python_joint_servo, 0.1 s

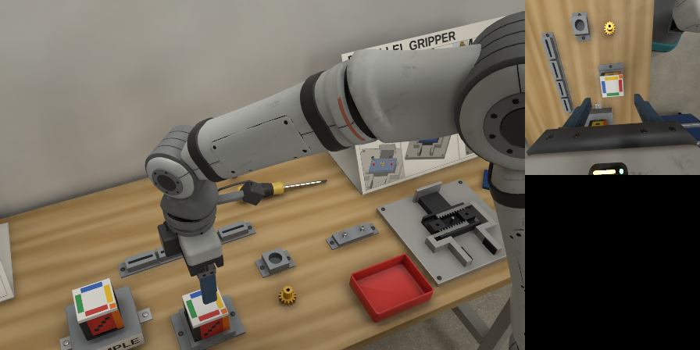R joints -56 19 107 0 55 134, 331 401 957, -1 0 -100, -98 -20 1, 78. Torso joints 430. Camera -118 400 1584, 70 -15 -69, -21 -98 0
arm.servo_j([-0.975, 0.327, 1.871, 0.006, 0.952, 2.339])
arm.gripper.move(0.078)
torso.move(0.430)

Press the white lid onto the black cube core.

arm.servo_j([-0.975, 0.322, 1.866, 0.006, 0.964, 2.340])
